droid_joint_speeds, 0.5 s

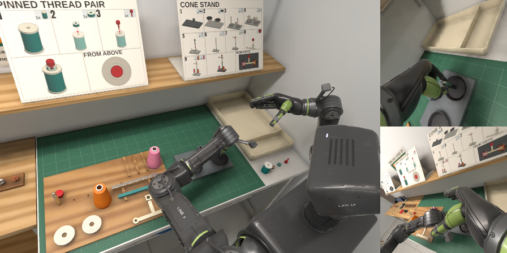R joints 33 52 22 138 90 -85 87, 357 -202 1182, 16 89 -42, 99 -17 0, 96, tips 15 -12 123, 21 106 124, 4 106 125, -13 107 122, -28 104 102. L joints 68 0 -74 91 44 -75 38, 441 -176 899, 1 -1 -100, -68 74 -2, 3, tips 15 -33 124, 16 -57 126, 7 -45 63, -10 -43 56, -22 -42 51. Torso joints 380. Base. Camera 43 415 1681, 53 -48 -70, -56 -81 14

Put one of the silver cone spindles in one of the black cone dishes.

[0.00, 0.00, 0.00, 0.00, 0.00, 0.00, 0.00, 0.00, 0.000, 0.000, 0.000, 0.000, 0.000, 0.000, 0.000, 0.000, 0.000, 0.000, 0.000, 0.000, 0.000, 0.000, 0.000, 0.01, 0.01, 0.01, 0.01, 0.01, -0.01, 0.00, 1.00, 0.000, 0.000, 0.000, 0.000, 0.000, 0.000, 0.000, 0.000, 0.000, 0.000, 0.000, 0.000, 0.000, 0.000, 0.000, 0.000, 0.000, 0.000, 0.000]
